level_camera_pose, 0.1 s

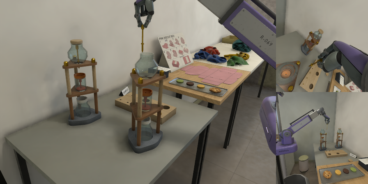R 22 84 882, 0 100 1, -86 -1 52, 7, tips 15 37 122, 24 59 122, 7 59 124, -8 30 73, -17 31 65. Base. Camera 587, 1 40 92, 100 -2 0
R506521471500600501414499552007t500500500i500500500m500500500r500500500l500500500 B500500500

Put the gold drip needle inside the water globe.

R508514459500600500414500551000t500502499i500499500m499497499r500500498l501500499
